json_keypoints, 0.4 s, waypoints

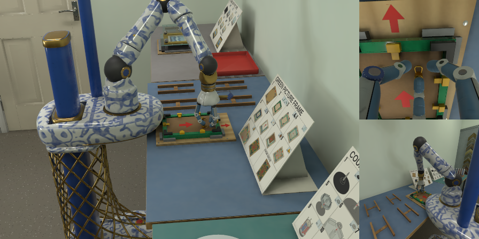R 415 -53 51, -1 0 -100, -54 -84 0, 27, tips 0 -22 147, 19 11 146, -17 10 146. Base. Camera 217 -1694 901, 4 89 -45, 100 -7 -4
{"arm": {"points": [415.8, -53.1, 171.3, 427.7, -33.2, 51.3, 402.3, -72.6, 51.4], "thumb": [0.0, -22.3, 146.9], "index": [19.4, 11.0, 146.1], "middle": [-17.1, 9.6, 145.7]}, "base": [0.0, 0.0, 0.000]}

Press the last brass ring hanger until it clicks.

{"arm": {"points": [415.1, -53.0, 188.6, 429.4, -31.1, 68.6, 401.5, -74.5, 68.5], "index": [19.4, 11.2, 146.1], "middle": [-22.1, 12.3, 148.4]}, "base": [0.1, 0.0, 0.000]}
